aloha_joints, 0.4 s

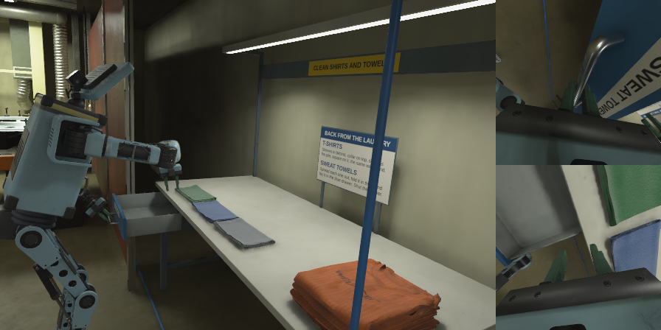R joints 98 14 -89 85 -109 86 -5, 527 -30 902, 13 -2 -99, 96 -24 13, 44. L joints -15 43 -22 115 -144 15 -87, 264 215 687, 58 -51 -63, 70 -9 71, 14. Torso joints 458. Base. Camera -191 -1680 1404, 58 79 -20, 81 -58 6
[-0.268, 0.746, -0.381, 2.001, -2.506, 0.258, -1.521, 0.12, 1.715, 0.248, -1.552, 1.476, -1.900, 1.500, -0.087, 0.40, 0.458, 0.000, 0.000, 0.000]

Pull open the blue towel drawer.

[-0.316, 0.759, -0.369, 2.023, -2.514, 0.236, -1.526, 0.00, 1.715, 0.249, -1.552, 1.480, -1.900, 1.501, -0.085, 0.40, 0.459, 0.000, 0.000, 0.000]
